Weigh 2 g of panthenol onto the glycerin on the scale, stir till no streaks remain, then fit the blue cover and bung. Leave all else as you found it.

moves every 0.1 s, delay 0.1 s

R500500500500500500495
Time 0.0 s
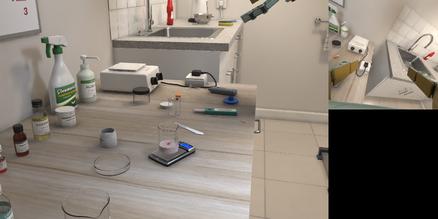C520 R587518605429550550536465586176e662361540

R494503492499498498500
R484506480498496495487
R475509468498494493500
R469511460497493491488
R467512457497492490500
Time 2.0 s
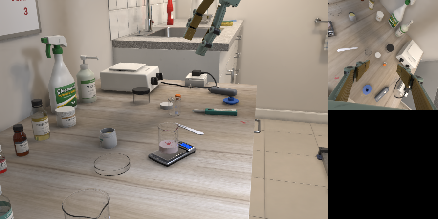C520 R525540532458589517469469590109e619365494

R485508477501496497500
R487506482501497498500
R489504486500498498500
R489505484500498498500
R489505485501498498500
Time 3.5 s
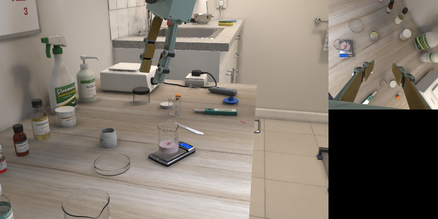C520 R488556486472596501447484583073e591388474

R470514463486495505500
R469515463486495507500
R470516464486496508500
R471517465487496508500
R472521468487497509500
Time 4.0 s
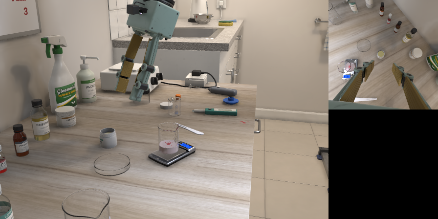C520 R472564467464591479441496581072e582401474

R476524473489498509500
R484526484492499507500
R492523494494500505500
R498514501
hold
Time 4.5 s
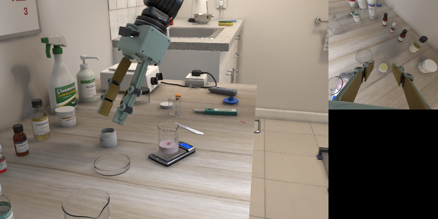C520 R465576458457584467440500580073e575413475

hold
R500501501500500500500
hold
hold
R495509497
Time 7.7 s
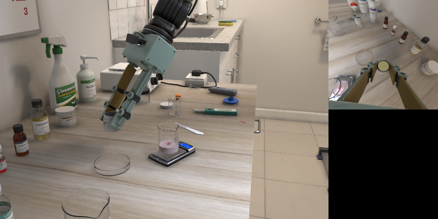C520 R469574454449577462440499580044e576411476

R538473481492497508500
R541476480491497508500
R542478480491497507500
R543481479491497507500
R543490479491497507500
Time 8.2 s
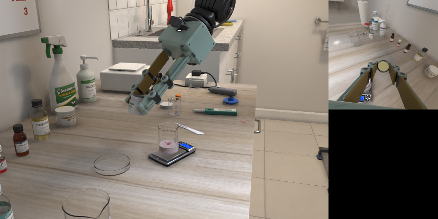C520 R490562444439564453438499579044e584398477

R539500481492497508500
R525513487493497506500
R512521494495497504500
R503518498
hold
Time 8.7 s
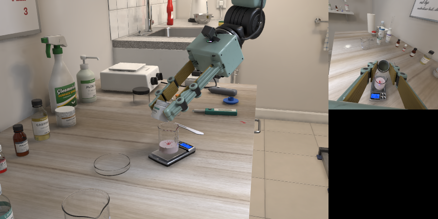C520 R501567439435553446436500577044e579406480

hold
hold
hold
hold
hold
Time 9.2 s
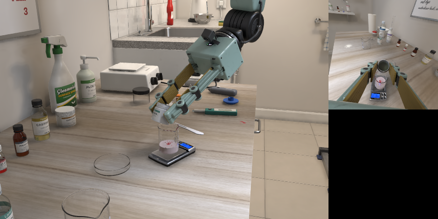C520 R501567438435553446436500577044e579406480

hold
hold
hold
hold
hold
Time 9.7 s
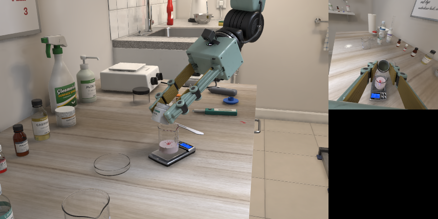C520 R501567438435553446436500577044e579406480

hold
R500501500495500505500
R500502500491500509500
R500502500489500512500
R501502500489500513500
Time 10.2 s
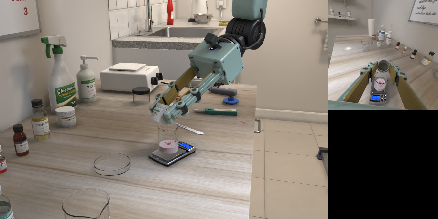C520 R501567438430542442436500577044e575415484

R501502501489500513500
R500502501488500513500
R500501500488499513500
R500501501488500513500
R501501501492500509500
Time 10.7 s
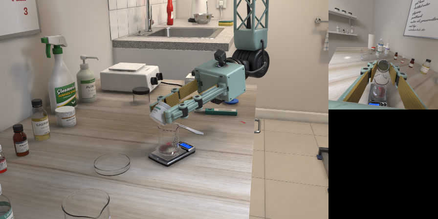C520 R501568438424516437436500577044e568436491

hold
hold
R500501500500500499500
R500500500504500494500
R500499500509500490500
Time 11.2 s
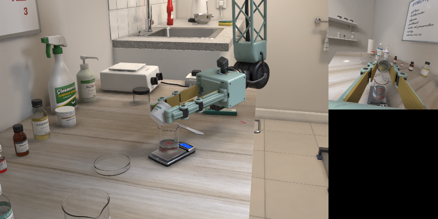C520 R501568438424513437436500577044e567439492

R500498499511500488500
R500499500511500488500
R500499500507500491500
R500499500504500495500
R500500500502500498500
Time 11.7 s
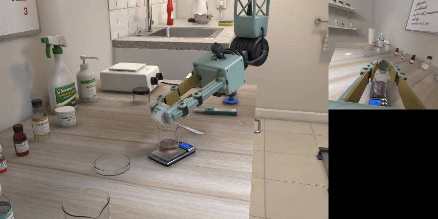C520 R501568438428534440436500577044e573422487

hold
R500499500501500499500
hold
R500500500502500499500
R500500500502500499500
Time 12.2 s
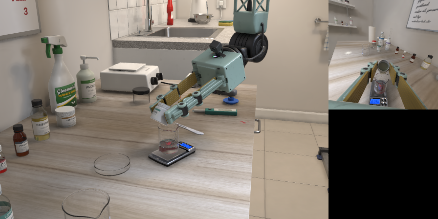C520 R501568438428536440436500577044e573420486

R500500500501500498500
R500499500501500498500
hold
R500500500501500499500
R500500500501500499500
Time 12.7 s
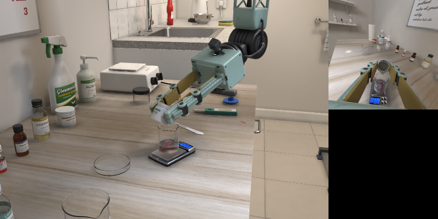C520 R501568438429539441436500577044e574417485

R500500500501500499500
R500500500501500498500
R500500500501500498500
R500499500502500499500
R500499500502500499500
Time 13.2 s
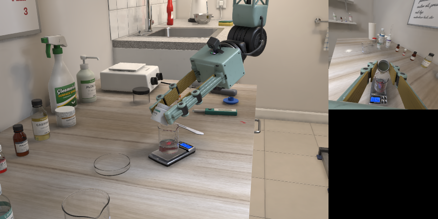C520 R501567438430542442436500577044e575415484

hold
R500500500501500499500
R500500500501500499500
R500499500501500499500
R500499501501500498500
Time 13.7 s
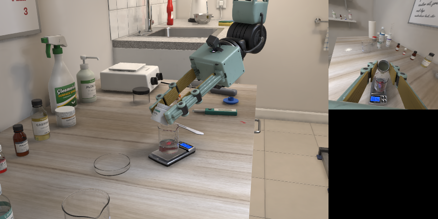C520 R501567438431544442436500577044e576413483

R500500500502500498500
R500500500504500496500
R500499500506500493500
R500498500505500494500
hold
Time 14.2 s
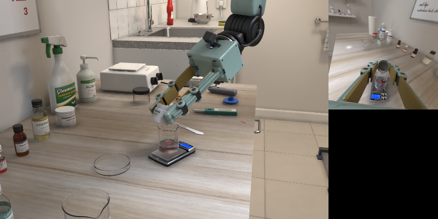C520 R501567438435553445435500576044e579407481

hold
hold
hold
R500500500
hold
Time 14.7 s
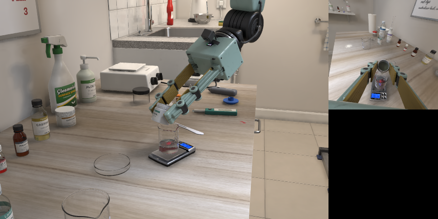C520 R501567438435553445436500576044e579406480

hold
hold
hold
hold
hold
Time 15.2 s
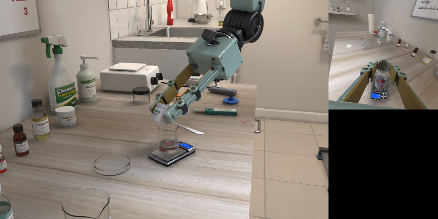C520 R501567438435553445436500577044e579406480

hold
hold
hold
hold
hold
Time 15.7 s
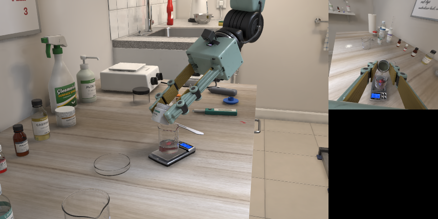C520 R501567438435553445436500576044e579406480

hold
R500501500495500505500
R500501500491500510500
R500502500488500513500
R501502500487500514500
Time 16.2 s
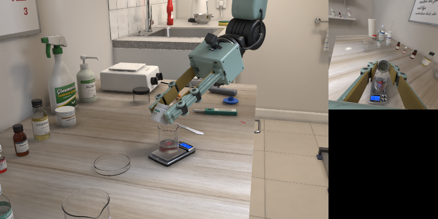C520 R501567438430541442436500577044e575415484

R500502501487500514500
R500502501487500514500
R501501501488500514500
R501501501488500513500
R501501501492500509500
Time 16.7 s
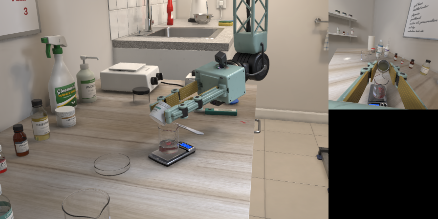C520 R501568438424513436436500577044e567439492

R501501500497500504500
R501500499503500496500
R500500499508500490500
R500499499511500487500
R500499501511500488500
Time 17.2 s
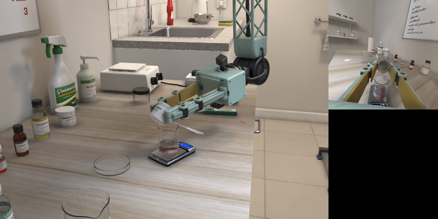C520 R501568438425520437436500577044e569433490

R500499501508500492500
R500499501504500496500
R500499500502500498500
R500499500501500499500
R500500499501500498500
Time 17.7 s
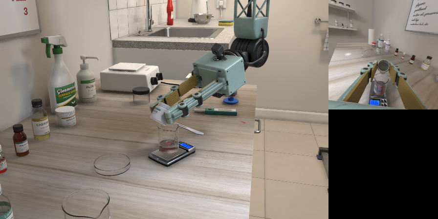C520 R501567438427532439436500577044e572423488

hold
R500499500501500499500
R500500500502500499500
R500500500
R500500500501500499500
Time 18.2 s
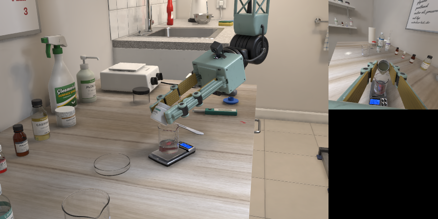C520 R501568438428534440436500577044e573421487

R500499500501500498500
hold
R500500500502500499500
R500500500501500499500
R500500500501500499500
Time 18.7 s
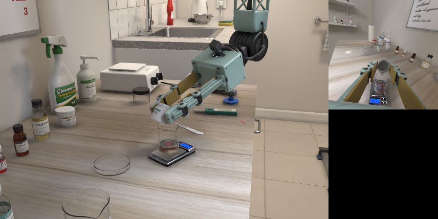C520 R501568438429537440436500577044e574419486

R500500500501500499500
R500500500501500499500
R500499500501500498500
R500500500501500498500
R500500500502500499500
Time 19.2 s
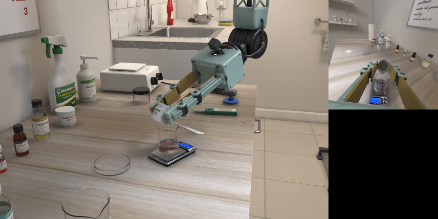C520 R501567438430540441436500577044e574417485

R500500500502500499500
R500499500
R500499500501500498500
R500499500502500498500
R500499500505500494500
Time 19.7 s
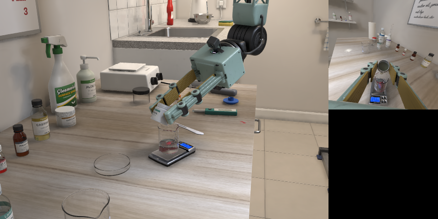C520 R501567438431543442436500577044e576414484

R500499500508500491500
R500499500507500492500
hold
hold
hold
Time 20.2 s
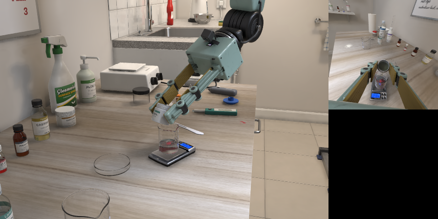C520 R501567438435554446436500577044e579406480

hold
hold
hold
hold
hold
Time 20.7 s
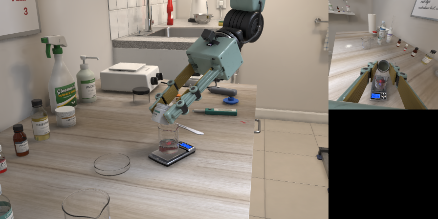C520 R501567438435553446436500577044e579406480

hold
hold
hold
hold
hold
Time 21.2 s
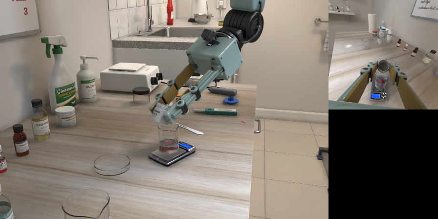C520 R501567438435553446436500577044e579406480

hold
hold
hold
R499499501
R490495505501500498500
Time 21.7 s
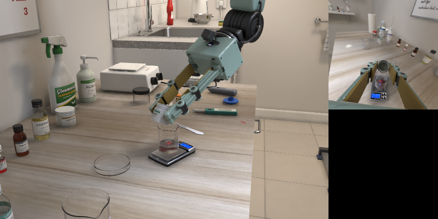C520 R501567438435553446436500577044e579406480

R479490510503501496500
R468487515505501494500
R461487519507501493500
R456491521508502492500
R454495522508502492500
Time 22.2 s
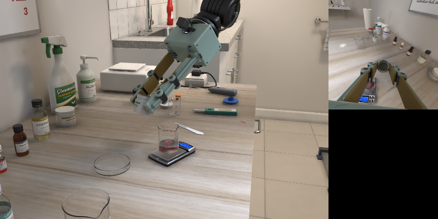C520 R484562447442564450436502577044e583401480

R454504521508503493500
R456514520508503494500
R464527515508503494500
R473538510508503494500
R482544504508503495500
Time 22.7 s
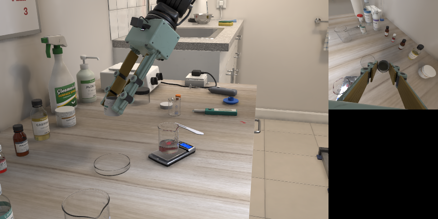C520 R465572457453578460437502578044e576412478

R490544501507503495500
R496536499505502496500
R500527498503501498500
R501519499502501499500
R502515499
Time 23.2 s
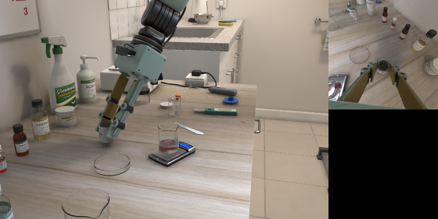C520 R461588457457584467439500580044e569424475

R501510500
R501503500
hold
hold
hold
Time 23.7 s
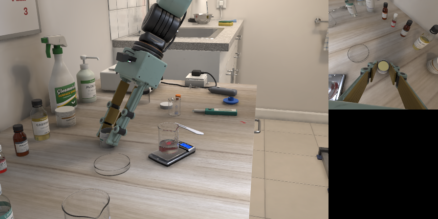C520 R462591457457584467440500580044e569425475

hold
hold
R500500500500500500523
hold
hold
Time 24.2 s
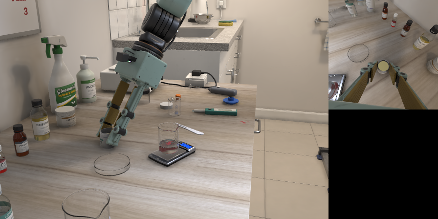C520 R462591457457584467440500580056e569425475

hold
hold
hold
hold
hold
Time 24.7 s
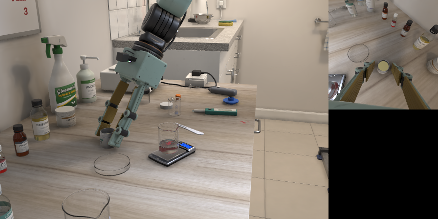C520 R462591457457584467440500580068e569425475

hold
hold
R500486500
R500472500500499500497
R501462501500495500500
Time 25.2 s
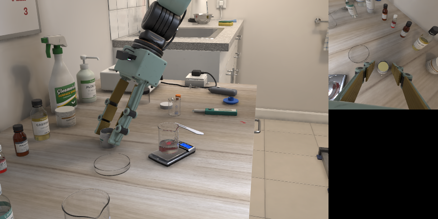C520 R462585457457584467439500580068e570421475

R503466502500490500493
R508473506499485500500
R514479510499482499496
R518487513499481499500
R520491515499481499495
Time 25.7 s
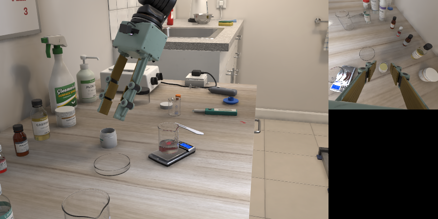C520 R467572461466584458421499562056e575414481

R521494516499480499500
R521497516499480499496
R522498516499481499500
R522498516499481499495
R522499517499481499500
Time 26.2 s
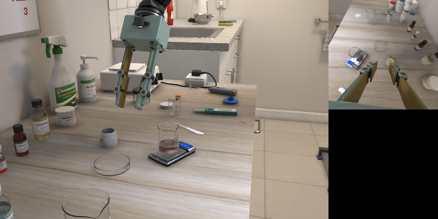C520 R478569469482584449405499532042e576417491

R522500516499480499496
R522502516499480499500
R522502517499481499496
R522502516499481499500
R522502516500481499495
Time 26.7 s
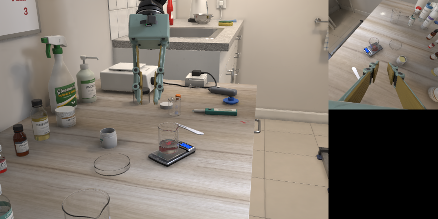C520 R490569477501583445400499498034e575422498

R521503516500480499500
R522504516500480499496
R522505516500481499500
R521506515500481499500
R520509515500480499500
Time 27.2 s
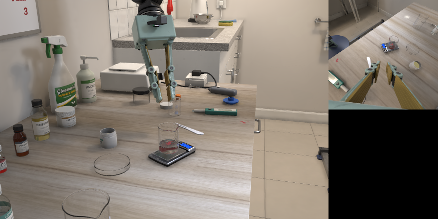C520 R502571486519583448407499464025e574427501

R520513514500480498500
R517516512500481498500
R513520509500482499500
R507524504500486499500
R503523501501491499500
